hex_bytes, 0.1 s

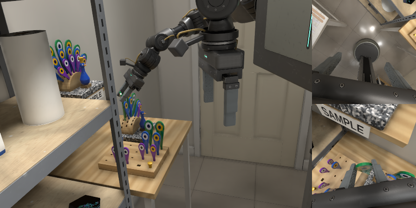R -186 409 1114, -66 74 -9, -35 -20 92, 38. L 109 223 505, 0 100 0, -14 0 99, 110. Base. Camera 663, -3 38 92, 100 8 0

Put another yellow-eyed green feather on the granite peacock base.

7FC8878586C87B38D0BDC800800800800800800000800800800
